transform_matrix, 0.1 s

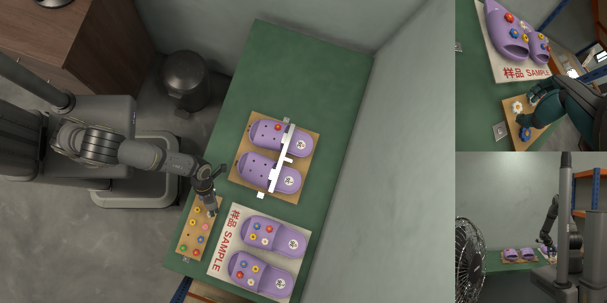R 460 -182 50, 0 0 -100, 23 -97 0, 35, tips 13 15 104, 18 63 105, 3 63 105. Base. Camera 510 -187 1236, 0 15 -99, 100 0 0
matrix: 0.974 0.227 0.002 0.460 0.227 -0.974 0.005 -0.182 0.003 -0.004 -1.000 0.050; gripper: 0.035; thumb: 0.013 0.015 0.104; index: 0.018 0.063 0.105; middle: 0.003 0.063 0.105
base: 0.000 0.000 0.000

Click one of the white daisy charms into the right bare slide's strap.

matrix: 0.974 0.227 0.002 0.461 0.227 -0.974 0.005 -0.182 0.003 -0.004 -1.000 0.047; thumb: 0.013 0.014 0.104
